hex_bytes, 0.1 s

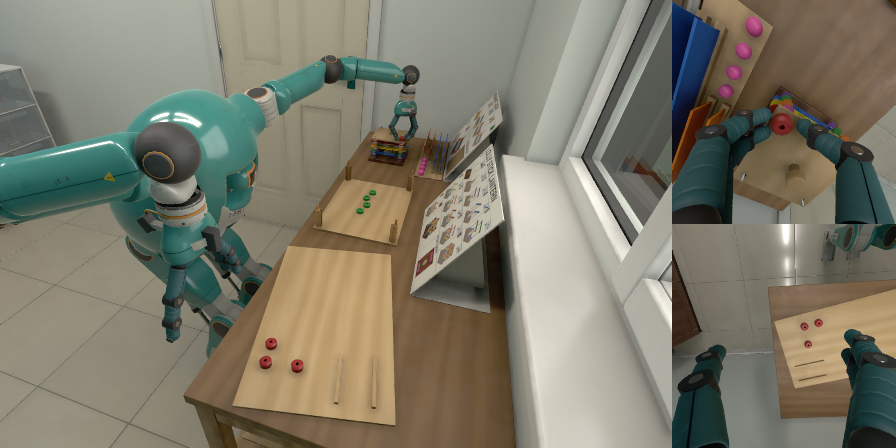R -193 415 399, 0 100 0, 31 0 95, 126, tips 0 -75 146, 12 74 147, -12 74 147. L 284 542 1415, 1 100 -1, -98 1 -20, 28, tips 0 23 145, 12 -22 147, -12 -22 147. Base. Camera 666, 2 57 82, 100 -3 0

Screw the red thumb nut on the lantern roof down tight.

8008008008008008000008008008008008008008008008008008008008067FC555C75800800800800800800800800800800800800
